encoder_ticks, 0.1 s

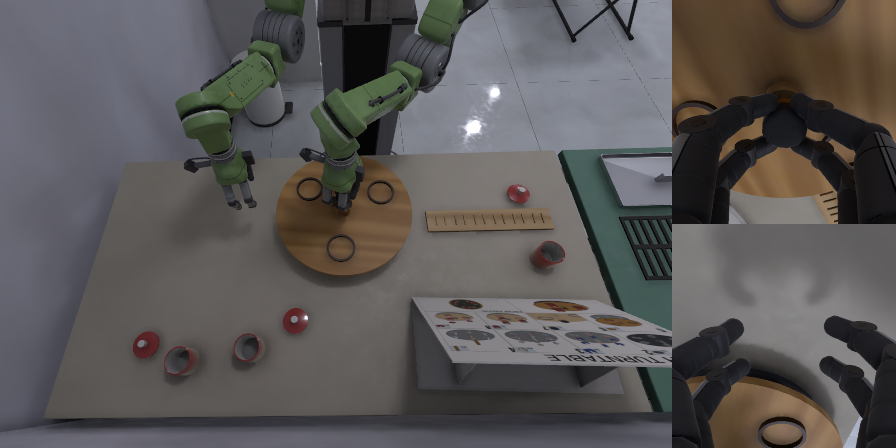R joints 20 -26 59 74 129 135 -82, 410 -319 95, 0 0 -100, -98 -19 0, 61, tips 18 -38 146, 18 39 146, -18 38 147, -18 -38 146. L joints -37 14 18 81 117 150 130, 446 -76 115, 0 2 -100, -90 43 0, 7, tips 19 11 145, 18 -12 145, -18 -12 145, -18 13 145. Torso joints 780. Base. Camera 829 -74 774, -43 -3 -90, 0 100 -3
2277,1749,2717,2893,3520,3588,1119,61,18,-38,146,18,39,146,-18,38,147,-18,-38,146,1623,2209,2254,2967,3383,3752,3527,7,19,11,145,18,-12,145,-18,-12,145,-18,13,145,780,0,0,2048

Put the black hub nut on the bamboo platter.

2277,1749,2717,2893,3520,3588,1118,61,18,-38,146,18,39,147,-18,38,147,-18,-38,146,1624,2192,2291,2939,3399,3734,3285,0,18,-6,137,20,14,132,-16,15,131,-16,-15,130,780,0,0,2048
